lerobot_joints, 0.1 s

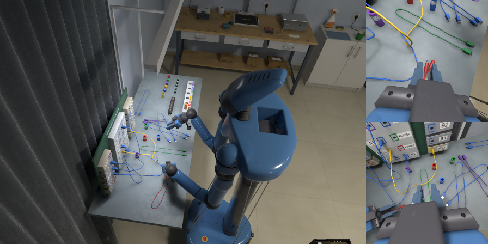R joints 22 -4 143 15 -96 -14, 467 -308 250, 71 0 -70, -1 -100 0, 23. L joints -29 -2 104 30 -67 -43, 439 -99 63, 26 -66 -70, -93 -36 0, 23. Torso joints 691. Base. Camera 240 1045 1686, 6 -70 -71, -99 -14 5
{"right_j1.pos": 22.0, "right_j2.pos": -4.2, "right_j3.pos": 143.4, "right_j4.pos": 15.4, "right_j5.pos": -95.9, "right_j6.pos": -13.9, "right_grip.pos": 24, "left_j1.pos": -29.0, "left_j2.pos": -1.7, "left_j3.pos": 103.5, "left_j4.pos": 29.6, "left_j5.pos": -67.0, "left_j6.pos": -42.7, "left_grip.pos": 24, "t1.pos": 690.5, "forward.pos": 0.0, "left.pos": 0.0, "turn_left.pos": 0.0}

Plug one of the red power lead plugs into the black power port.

{"right_j1.pos": 22.0, "right_j2.pos": -4.2, "right_j3.pos": 143.5, "right_j4.pos": 15.4, "right_j5.pos": -95.8, "right_j6.pos": -13.9, "right_grip.pos": 24, "left_j1.pos": -29.4, "left_j2.pos": -0.5, "left_j3.pos": 98.2, "left_j4.pos": 30.4, "left_j5.pos": -63.4, "left_j6.pos": -44.8, "left_grip.pos": 24, "t1.pos": 690.5, "forward.pos": 0.1, "left.pos": -0.1, "turn_left.pos": 0.0}
